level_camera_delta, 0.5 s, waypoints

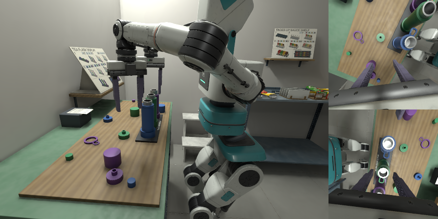R -63 185 792, 0 100 0, -100 0 5, 73. L -128 195 576, 0 100 0, 87 0 49, 73. Base. Camera 394, 1 33 94, 100 -2 0

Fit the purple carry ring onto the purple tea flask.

R500440499500501500500 B500500500
